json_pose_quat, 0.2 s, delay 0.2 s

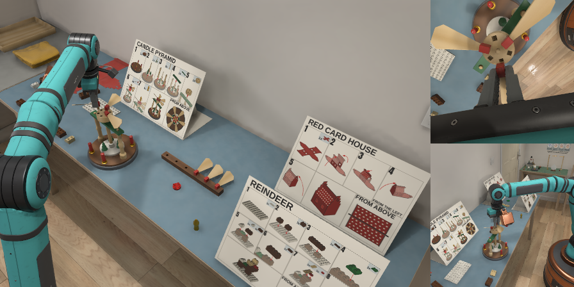R 773 306 258, 0 4 -100, -83 -55 -2, 12. Base. Camera -66 -524 1081, 68 29 -68, 40 -91 1
{"arm": {"position": [0.773, 0.306, 0.258], "rotation": [0.019, -0.881, 0.473, 0.010], "gripper": 0.012}, "base": [0.000, 0.000, 0.000]}

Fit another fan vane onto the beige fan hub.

{"arm": {"position": [0.773, 0.312, 0.243], "rotation": [0.017, -0.891, 0.454, 0.012], "gripper": 0.000}}
